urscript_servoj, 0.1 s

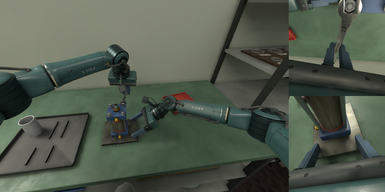R joints 65 34 -85 83 -61 44 -66, 496 -11 29, 1 80 -60, 100 -1 0, 85. L joints 92 10 -89 66 -103 78 -135, 607 12 158, 33 -7 -94, 21 98 0, 12. Torso joints 410. Base. Camera 112 -11 502, 79 -10 -61, -13 -99 0
servoj([1.1314, 0.5973, -1.4914, 1.4408, -1.0701, 0.7602, -1.1464]) # right
rq_move(58) # right
servoj([1.5983, 0.1771, -1.5573, 1.1595, -1.7930, 1.3603, -2.3486]) # left
rq_move(226) # left
set_torso([0.410])
set_base([0.000, 0.000, 0.0000])

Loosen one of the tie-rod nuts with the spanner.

servoj([1.1231, 0.5796, -1.5249, 1.4149, -1.1011, 0.7596, -1.1368]) # right
servoj([1.6049, 0.1813, -1.5671, 1.1553, -1.8090, 1.3829, -2.2348]) # left
rq_move(255) # left
set_torso([0.409])
set_base([0.000, 0.000, -0.0001])
